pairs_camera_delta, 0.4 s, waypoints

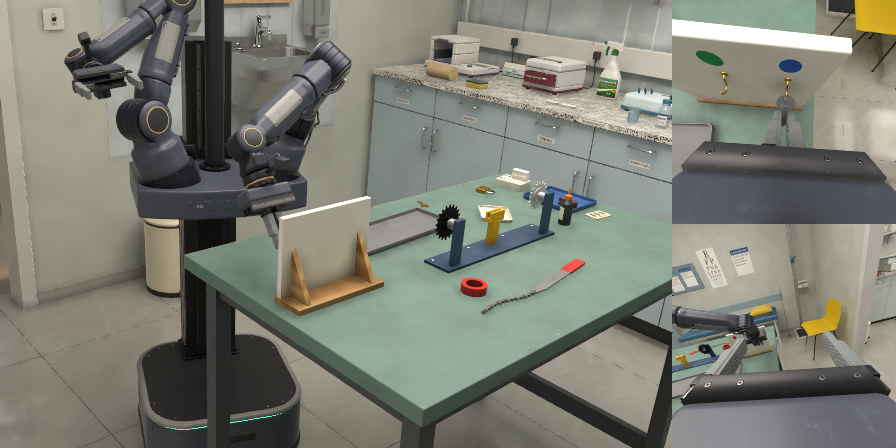R -506 -308 1688, 56 39 -73, -83 27 -50, 110. L -114 37 1553, 34 93 -11, -75 20 -63, 7. Base. Camera 712, 6 -93 -36

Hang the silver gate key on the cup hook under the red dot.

R: position x=+0 y=+0 z=+0 rotation rx=-0.1 ry=+0.0 rz=+0.0 | L: position x=-3 y=-11 z=+0 rotation rx=+11.8 ry=-3.4 rz=+10.6 grip=-7 | base forward=+0 left=+0 turn_left=+0.0
